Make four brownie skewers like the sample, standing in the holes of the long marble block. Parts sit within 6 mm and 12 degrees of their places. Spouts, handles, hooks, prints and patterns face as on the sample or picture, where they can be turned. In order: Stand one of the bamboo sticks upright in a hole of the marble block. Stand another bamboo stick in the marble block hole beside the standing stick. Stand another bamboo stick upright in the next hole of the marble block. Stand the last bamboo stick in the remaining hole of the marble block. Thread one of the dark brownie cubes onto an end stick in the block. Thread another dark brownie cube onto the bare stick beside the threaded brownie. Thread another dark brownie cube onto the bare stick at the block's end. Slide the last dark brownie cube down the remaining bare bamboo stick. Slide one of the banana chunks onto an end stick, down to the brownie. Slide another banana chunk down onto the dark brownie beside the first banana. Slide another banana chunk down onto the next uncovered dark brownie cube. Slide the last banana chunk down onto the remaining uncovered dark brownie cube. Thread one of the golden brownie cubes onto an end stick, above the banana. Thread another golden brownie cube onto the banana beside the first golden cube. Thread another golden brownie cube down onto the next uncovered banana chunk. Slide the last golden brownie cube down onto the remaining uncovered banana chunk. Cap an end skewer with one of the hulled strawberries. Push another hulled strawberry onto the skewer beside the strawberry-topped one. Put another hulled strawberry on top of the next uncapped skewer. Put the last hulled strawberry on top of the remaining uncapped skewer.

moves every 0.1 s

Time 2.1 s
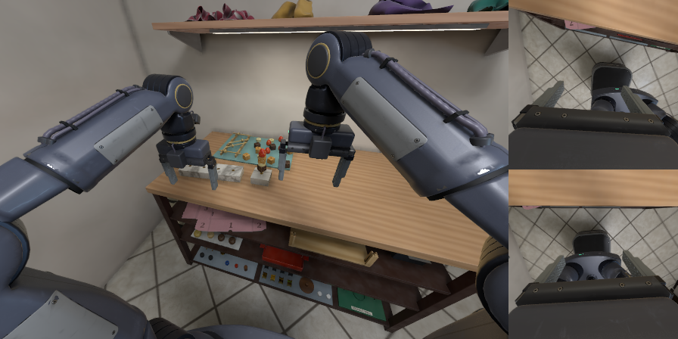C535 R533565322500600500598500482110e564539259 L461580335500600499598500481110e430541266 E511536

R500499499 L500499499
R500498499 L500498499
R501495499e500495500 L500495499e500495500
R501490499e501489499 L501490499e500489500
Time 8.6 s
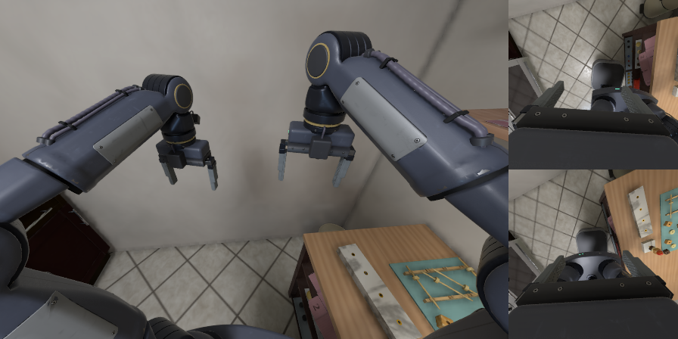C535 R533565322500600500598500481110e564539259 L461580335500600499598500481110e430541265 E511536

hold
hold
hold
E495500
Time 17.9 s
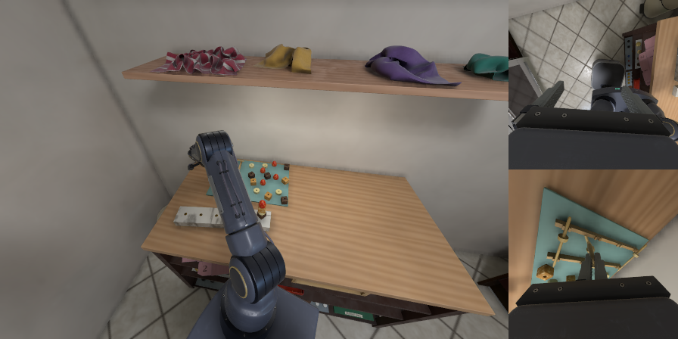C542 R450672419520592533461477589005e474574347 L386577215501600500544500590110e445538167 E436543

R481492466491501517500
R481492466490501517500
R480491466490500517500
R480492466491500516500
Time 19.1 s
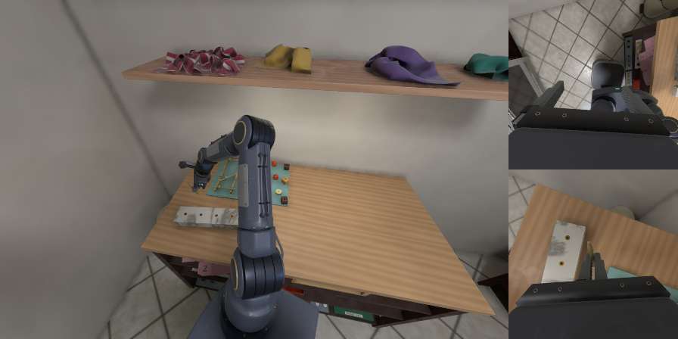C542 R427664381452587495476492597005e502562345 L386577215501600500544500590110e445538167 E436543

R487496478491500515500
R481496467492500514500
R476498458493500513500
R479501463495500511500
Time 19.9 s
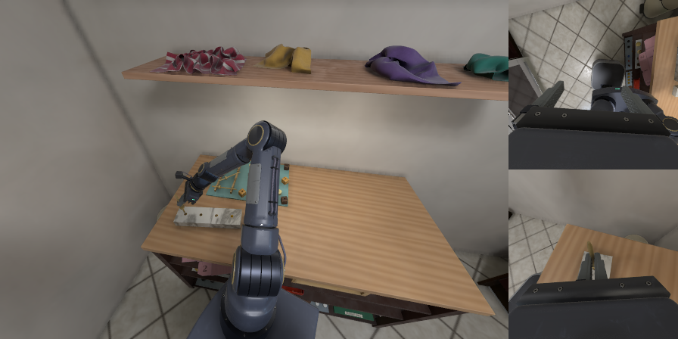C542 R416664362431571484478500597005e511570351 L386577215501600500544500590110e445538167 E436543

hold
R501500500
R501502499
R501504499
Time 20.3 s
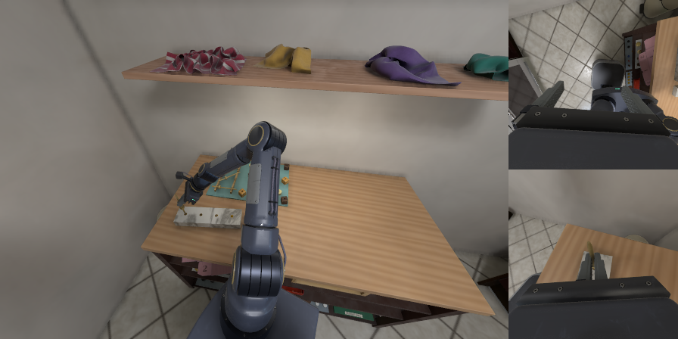C542 R415664362431571484478500597005e511571351 L386577215501600500544500590110e445538167 E436543

R501505499
R501505499
R501505499
R501505499
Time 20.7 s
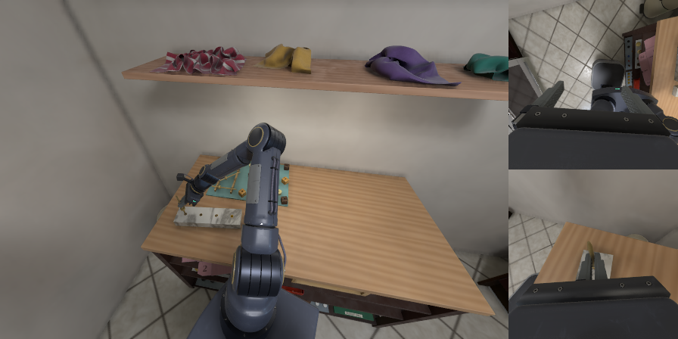C542 R416667362431571484478500597005e511573353 L386577215501600500544500590110e445538167 E436543

R501505499
R501504499
R501504499
R500505499
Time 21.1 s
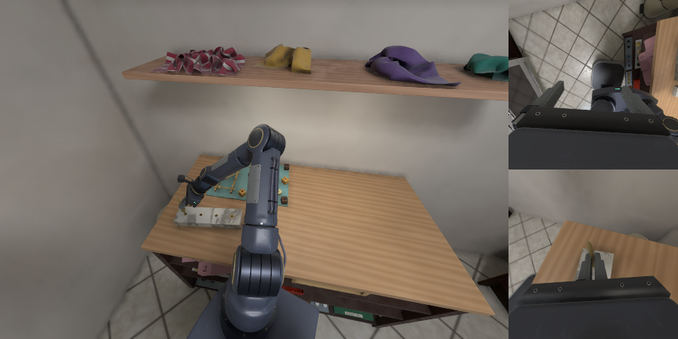C542 R416669362431571484478500597005e511574354 L386577215501600500544500590110e445538167 E436543

R500505499
R500505499
R501505499
R501505499
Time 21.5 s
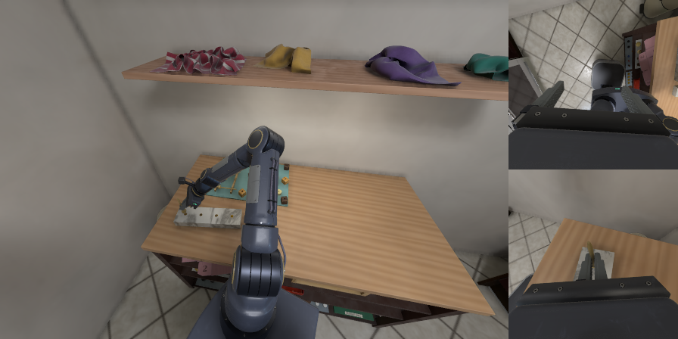C542 R416672361431571484478500597005e511577355 L386577215501600500544500590110e445538167 E436543

R501504499
R500505499
R500505500
R500505499
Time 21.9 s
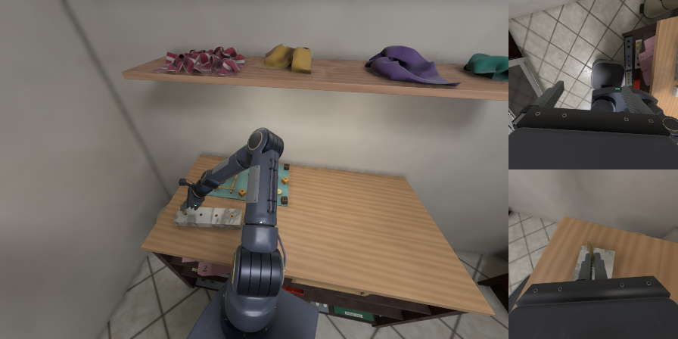C542 R415674362431571484478500597005e511579356 L386577215501600500544500590110e445538167 E436543

R501504499
R501499499
hold
hold
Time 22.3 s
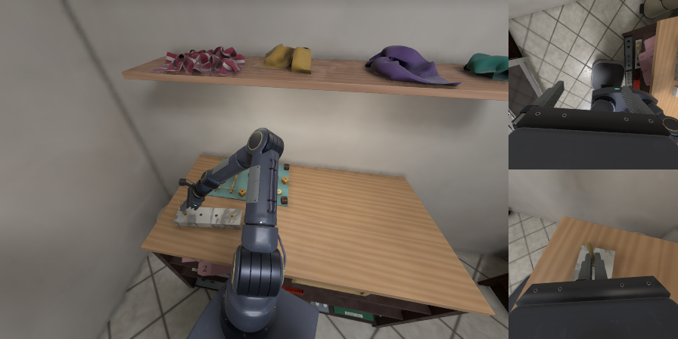C542 R416674362431571484478500597005e511579356 L386577215501600500544500590110e445538167 E436543

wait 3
R500499499500500500517
hold
hold
R501499499
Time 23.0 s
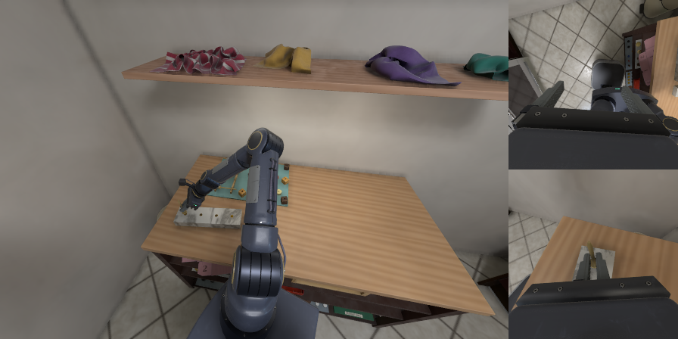C542 R416674361431571484478500597017e511579356 L386577215501600500544500590110e445538167 E436543

hold
hold
R503496500
R510488501
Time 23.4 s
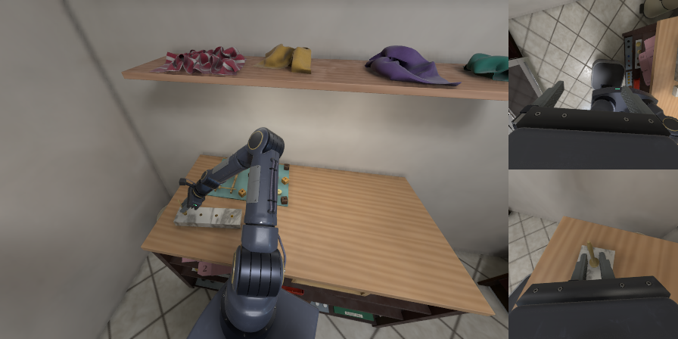C542 R416673362431571484478500597022e511578356 L386577215501600500544500590110e445538167 E436543

R517482505
R523484513
R524489519499501500500
R519495519496506499500
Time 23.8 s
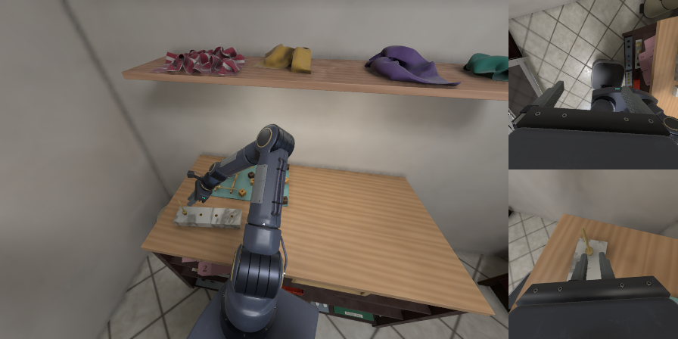C542 R424668367431571484478501598022e518574352 L386577215501600500544500590110e445538167 E436543

R512499515493510498500
R507501508491513498500
R504500504489515498500
R503500503489515497500
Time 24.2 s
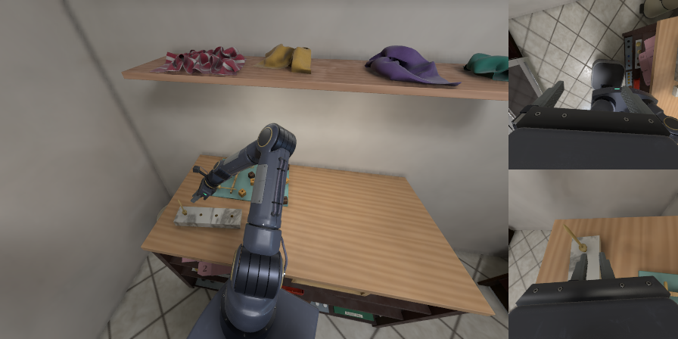C542 R428668372431571488497514599022e518572351 L386577215501600500544500590110e445538167 E436543

R504500504490515497500
R507502509490515498500
R510502513489515498500
R511503515489515497500
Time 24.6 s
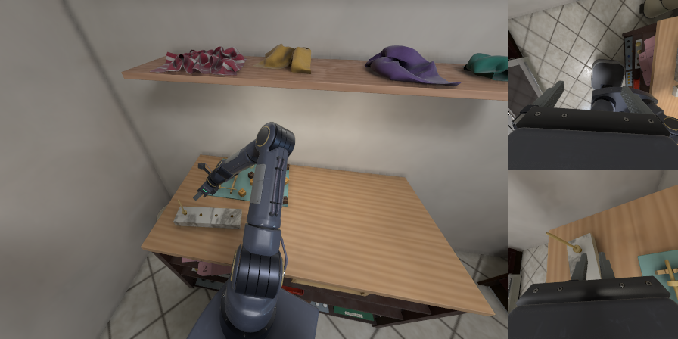C542 R431669375431572491519529594022e517571351 L386577215501600500544500590110e445538167 E436543

R510502515489515497500
R510503514489515498500
R511503514490515498500
R512503514490515497500
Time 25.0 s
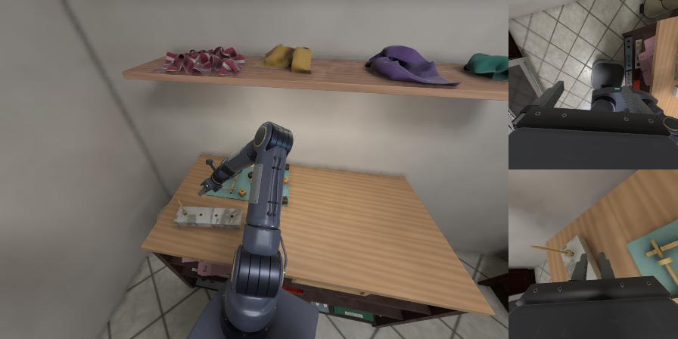C542 R435671383433574496543544579022e516570350 L386577215501600500544500590110e445538167 E436543

R511502515489515497500
R510502515489515497500
R511503514490515498500
R511503514490515498500
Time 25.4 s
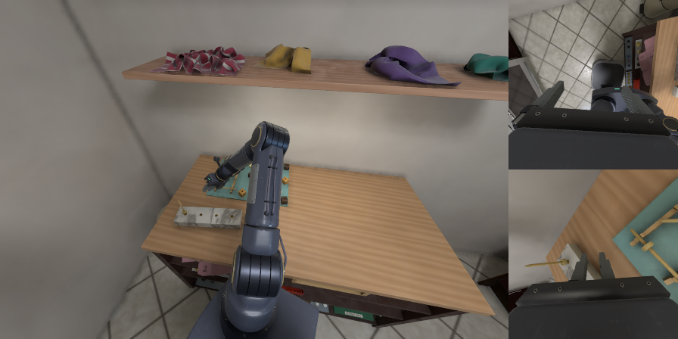C542 R440672390435576499561553559022e514570350 L386577215501600500544500590110e445538167 E436543

R511503514489515497500
R510502514489515497500
R511502515490515497500
R511503515490515498500
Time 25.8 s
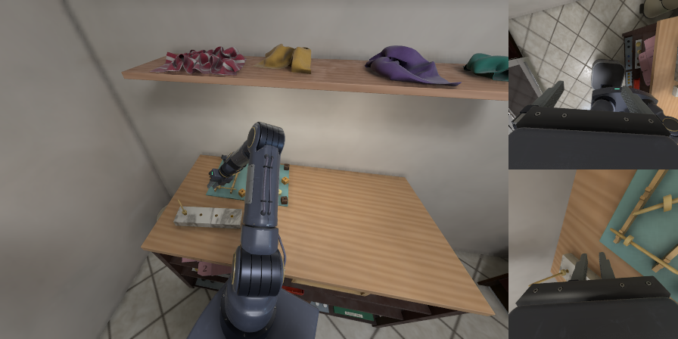C542 R444674396438579500574558535022e510570351 L386577215501600500544500590110e445538167 E436543

R511502514489515498500
R511502514490515497500
R511502515490515497500
R510503514489515497500
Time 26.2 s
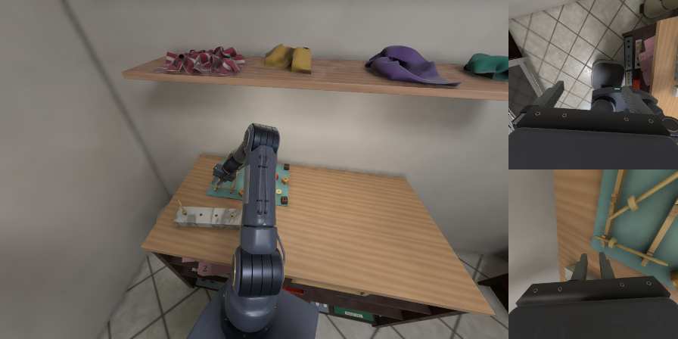C542 R449675403441581501581558508022e507572352 L386577215501600500544500590110e445538167 E436543

R511503514489515498500
R511502514490515498500
R511502514490515497500
R510503514490515497500
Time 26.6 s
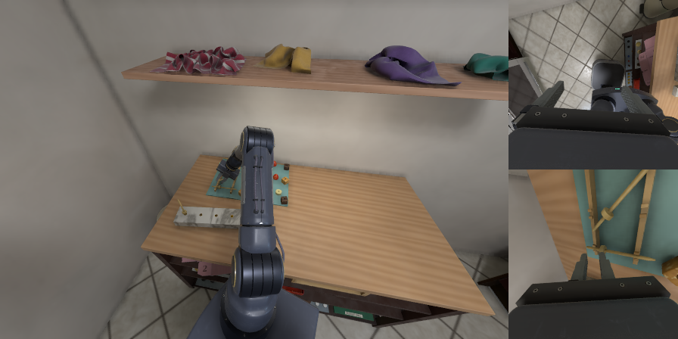C542 R453677410445583501582554480022e504574354 L386577215501600500544500590110e445538167 E436543

R510503514489515497500
R511503514489515498500
R511502515490515498500
R511502514490515497500
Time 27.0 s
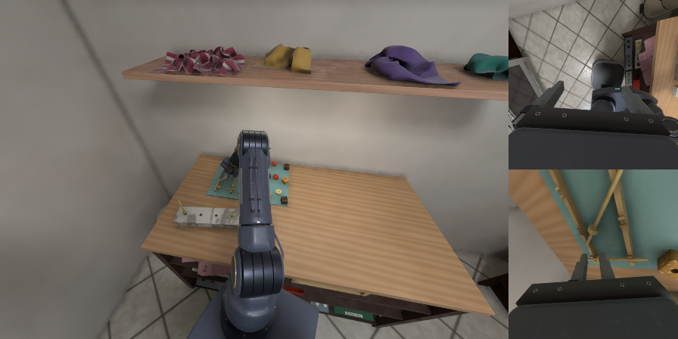C542 R457678415447585499577547457022e501579356 L386577215501600500544500590110e445538167 E436543

R511502514490515497500
R510503514490515498500
R511502514489516498500
R511502514489515497500
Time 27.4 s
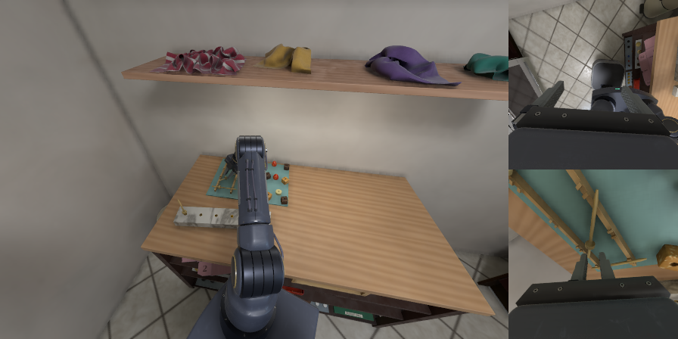C542 R462680423451587497564534431022e499585359 L386577215501600500544500590110e445538167 E436543

R510502513490514497500
R508502510493511498500
R506501507495508499500
hold
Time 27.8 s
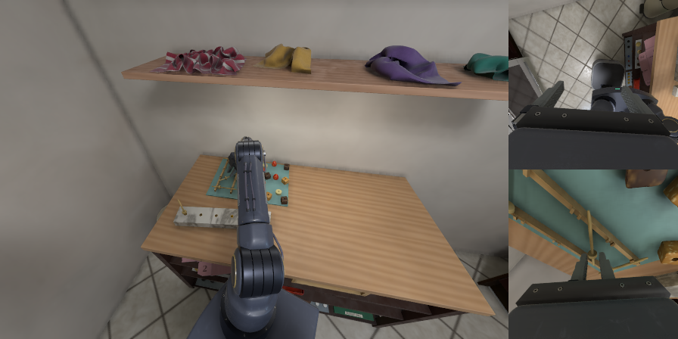C542 R465681427453588495555525420022e498591361 L386577215501600500544500590110e445538167 E436543

hold
hold
R499507501500501500500
R497515503
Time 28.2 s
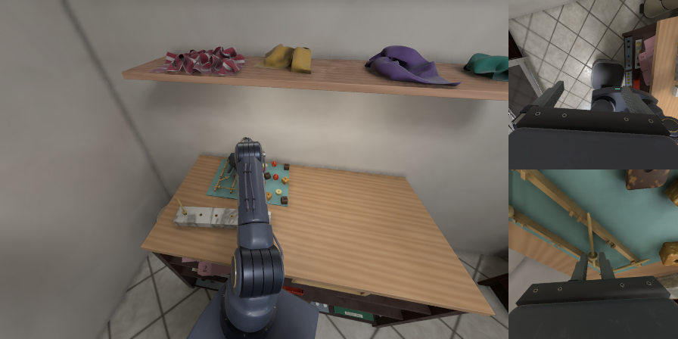C542 R465682427453588495554524419022e498593362 L386577215501600500544500590110e445538167 E436543

R497519504500501500500
R497516503501501500500
R499509501
hold
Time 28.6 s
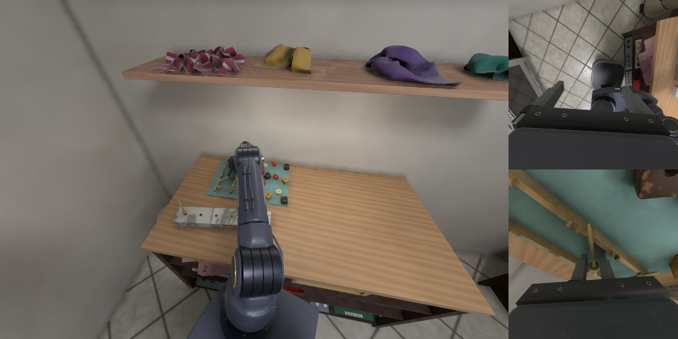C542 R464689429453588496553524418022e497599363 L386577215501600500544500590110e445538167 E436543

hold
R501499499500500500478
hold
hold
hold
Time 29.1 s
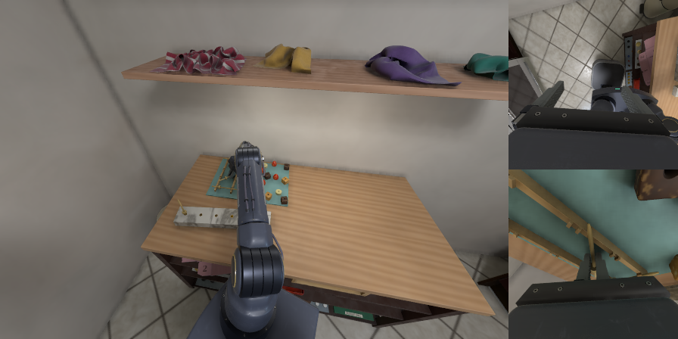C542 R464689429453588495553524418006e497599363 L386577215501600500544500590110e445538167 E436543

hold
hold
R500496498
R499486496
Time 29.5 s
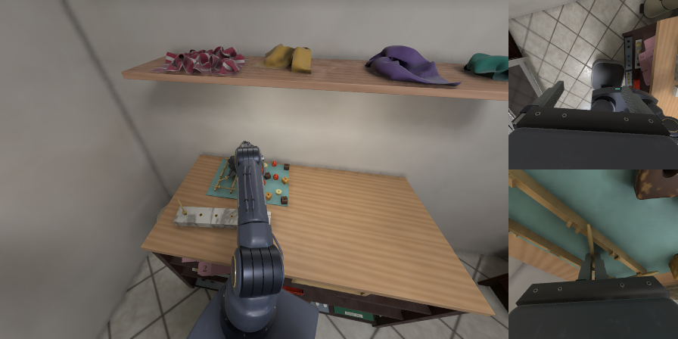C542 R464688429453588495553524418005e497599363 L386577215501600500544500590110e445538167 E436543

R497476493501500500500
R494475485504498498500
R492481478507496496500
R493487480510494494500
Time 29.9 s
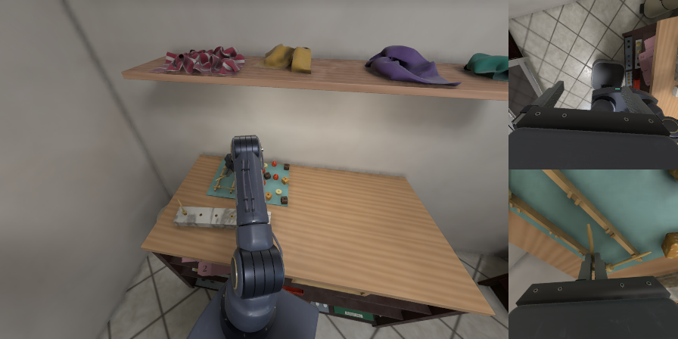C542 R461679423456590501556528422005e495585359 L386577214501600500544500590110e445538167 E436543

R495493485512493492500
R494494485514492492500
R494493482515493492500
R493491478515493492500
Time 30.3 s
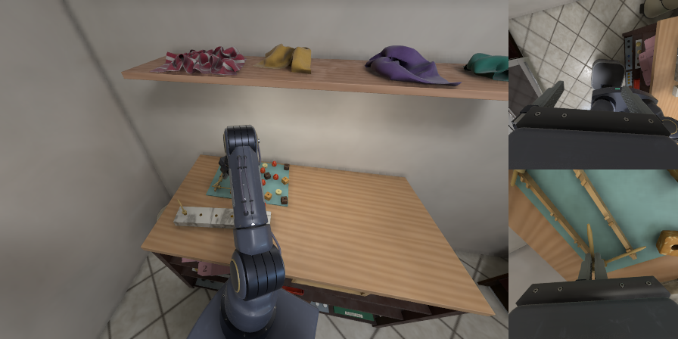C542 R458677416466593516568536436005e492572351 L386577215501600500544500590110e445538167 E436543

R491491476514492491500
R490491475514492491500
R490491475514492491500
R491491476514493492500
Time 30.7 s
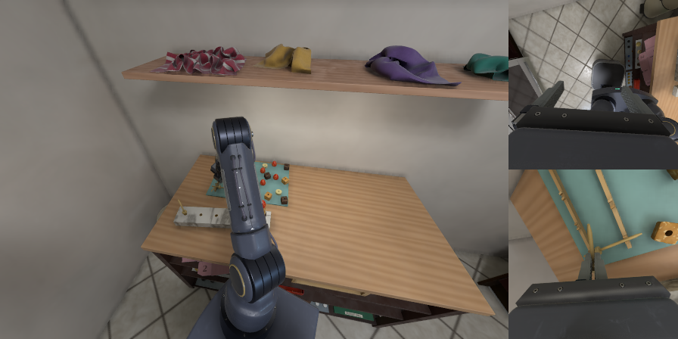C542 R454674406475592532579538453005e488561341 L386577215501600500544500590110e445538167 E436543

R491491476514493492500
R490491475514493491500
R490491476514493491500
R490491476515492492500
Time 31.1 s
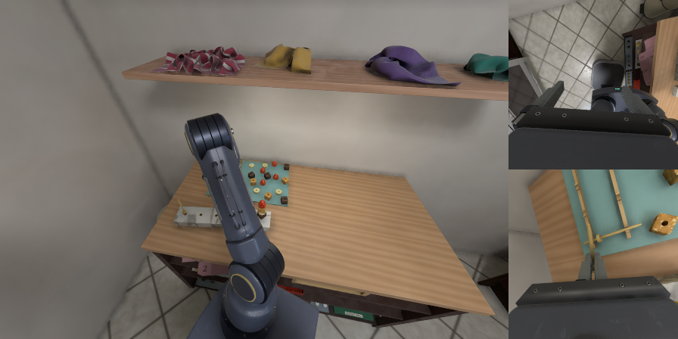C542 R450670396482586548588536470005e477554330 L386577215501600500544500590110e445538167 E436543

R491491476515492492500
R491491476514493492500
R490492477514493491500
R492493482515492491500
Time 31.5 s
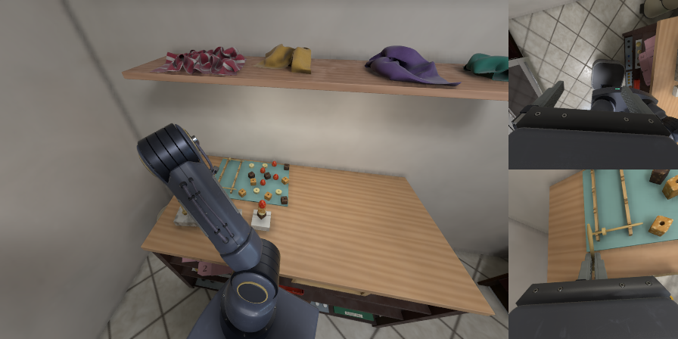C542 R446667386485576564595529488005e461553314 L386577215501600500544500590110e445538167 E436543

R495494488515492491500
R497496491514493492500
R496497490514493492500
R493496483514493492500
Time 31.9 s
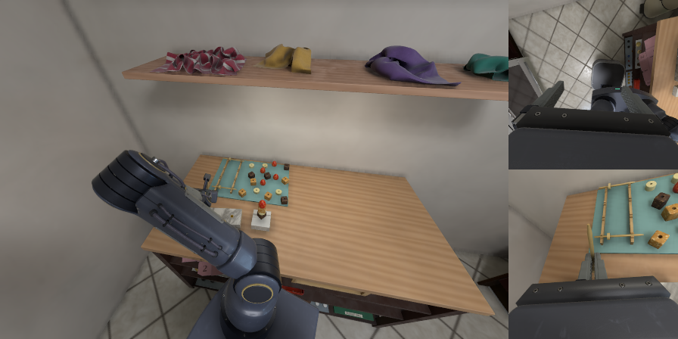C542 R444665381486562577598518503005e447559301 L386577215501600500544500590110e445538167 E436543

R490495474514492492500
R486496464515492492500
R484498460514493492500
R487500468511495493500
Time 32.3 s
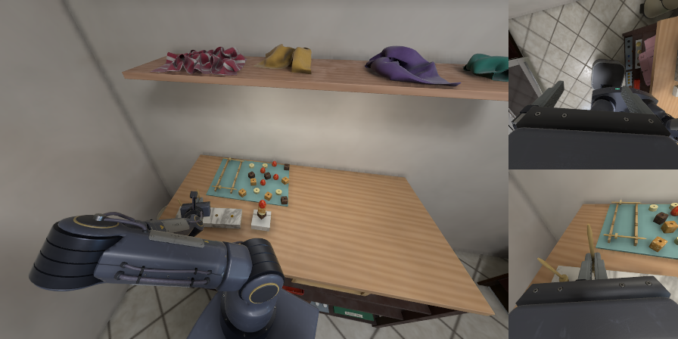C542 R438664368484548586599506516005e434571275 L386577215501600500544500590110e445538167 E436543

R492502480508496495500
R497503491504498498500
hold
R501500500
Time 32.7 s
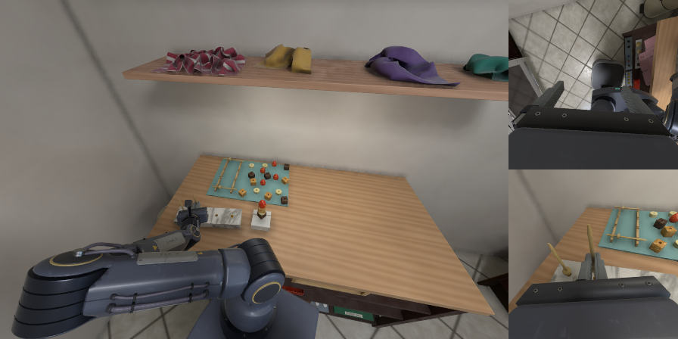C542 R436664363483542589598500519005e432579263 L386577215501600500544500590110e445538167 E436543

hold
hold
R501500500
R501501500
R502502500
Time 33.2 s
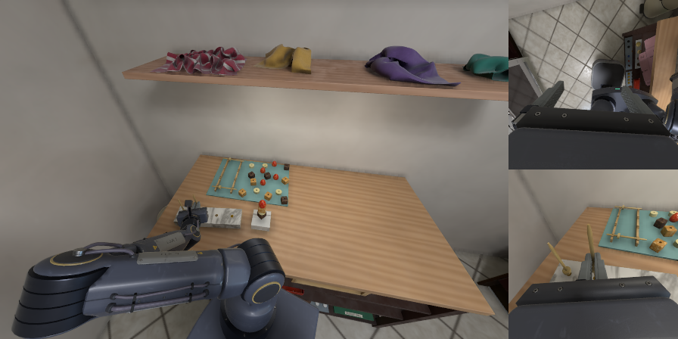C542 R436665363483543589598500519005e432579264 L386577215501600500544500590110e445538167 E436543

hold
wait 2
R500501501
R500503501
R501506501
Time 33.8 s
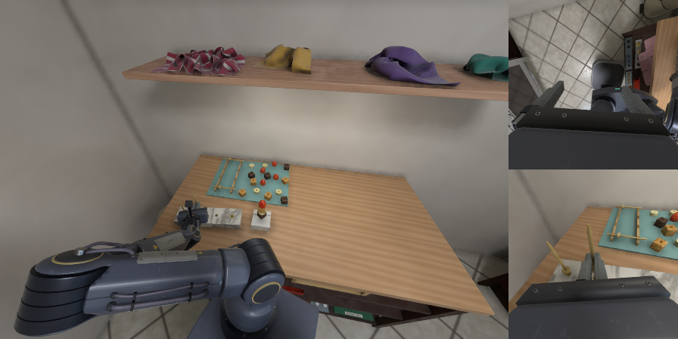C542 R436666363483543589598500519005e431580264 L386577215501600500544500590110e445538167 E436543

R501508500
R501515500
R502521500
R501518500
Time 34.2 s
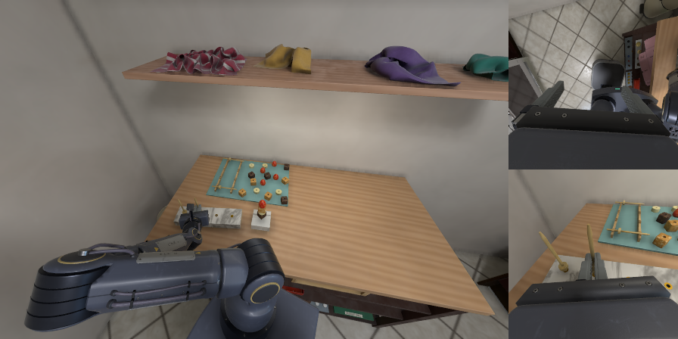C542 R436671363483543589598500519005e428586266 L386577215501600500544500590110e445538167 E436543

R501511500
R501504500
R501501500
hold
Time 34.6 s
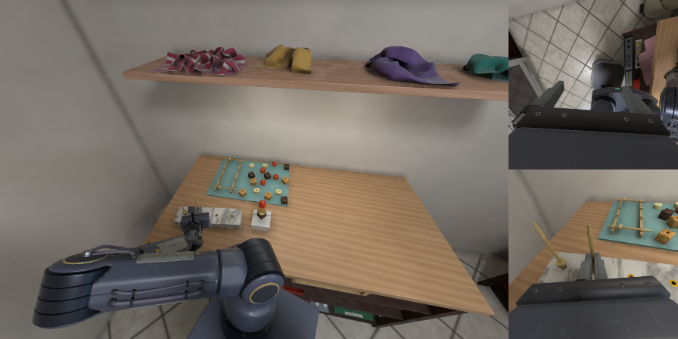C542 R436675363483542589598500519005e427589266 L386577215501600500544500590110e445538167 E436543

hold
hold
R501500500500500500500
hold
hold
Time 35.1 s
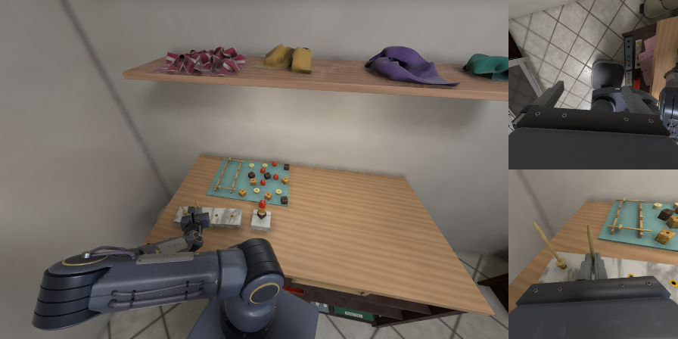C542 R436675363483542589598500519005e427589266 L386577215501600500544500590110e445538167 E436543

hold
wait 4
R501500500500500500517
hold
hold
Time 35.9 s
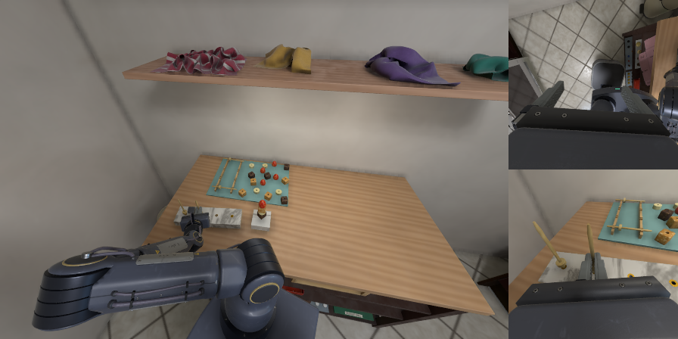C542 R436675363483542589598500519005e427589266 L386577215501600500544500590110e445538167 E436543

hold
hold
hold
R501498500
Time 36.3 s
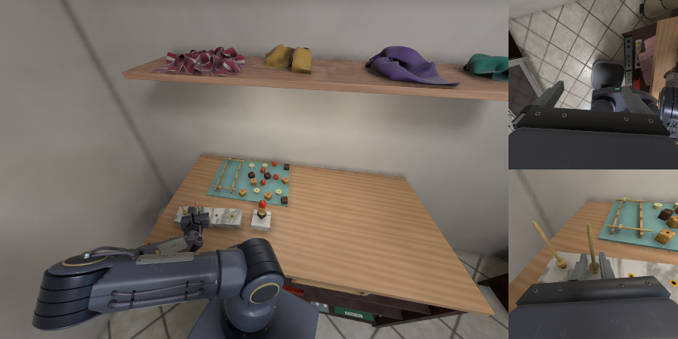C542 R436675363483542589598500519022e427589266 L386577215501600500544500590110e445538167 E436543

R501489498
R502479495
R503468493
R503461491
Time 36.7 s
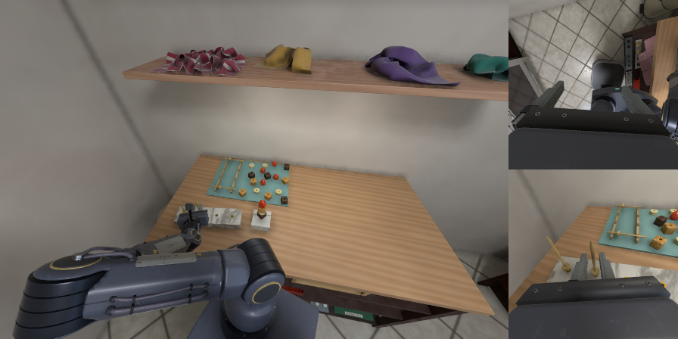C542 R437664361483542589598500519022e431581263 L386577215501600500544500590110e445538167 E436543

R505454492
R507451494
R510459502498501502500
R512470509496503504500
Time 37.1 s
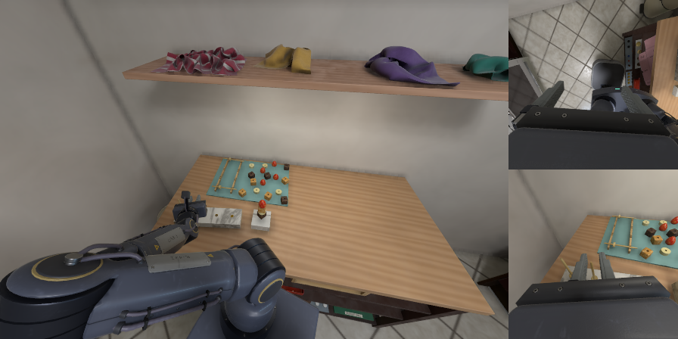C542 R439646360483544588598502518022e445563257 L386577215501600500544500590110e445538168 E436543

R509484511493506507500
R505495507490508509500
R503500505489509511500
R504502505489510512500
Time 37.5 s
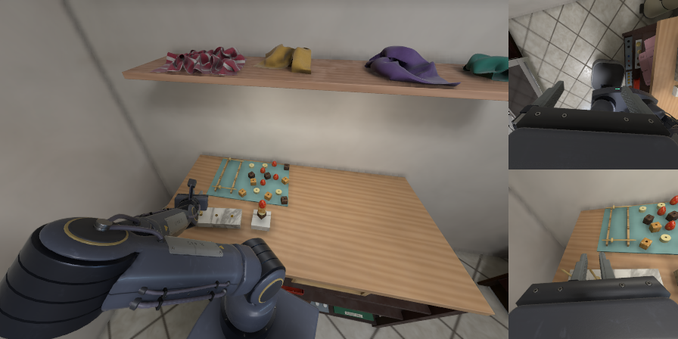C542 R441644363486554583598518505022e453553263 L386577215501600500544500590110e445538167 E436543

R505504508489510512500
R506505512489509511500
R507507514488509511500
R508507515488509511500
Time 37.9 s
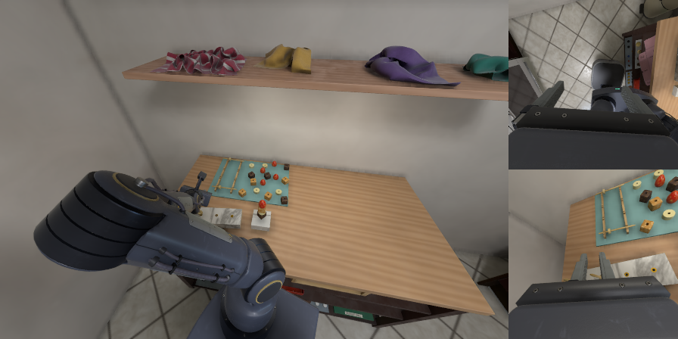C542 R444647368487566574593533487022e459547275 L386577215501600500544500590110e445538167 E436543

R508507516489509511500
R508508515489509511500
R508508515488509511500
R508507515488509511500
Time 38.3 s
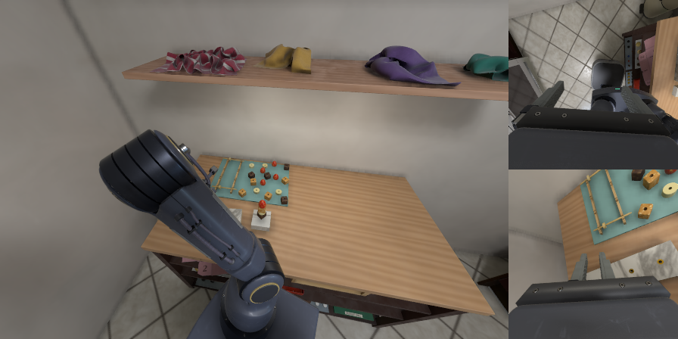C542 R447650375485575564584544468022e467543291 L386577215501600500544500590110e445538167 E436543

R508507516489509512500
R507507516489509512500
R508507515489509511500
R508507514488509511500
